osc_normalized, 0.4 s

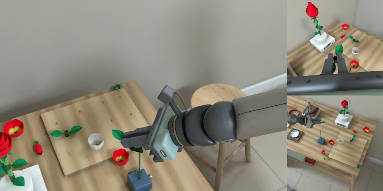R 569 -340 233, 61 -58 -54, -69 -73 0, 9. Base. Camera 764 122 849, -32 -64 -69, -90 44 1

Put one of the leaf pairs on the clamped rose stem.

[-0.153, -0.066, -0.009, 0.000, 0.000, 0.000, 0.85, 0.000, 0.000, 0.000]
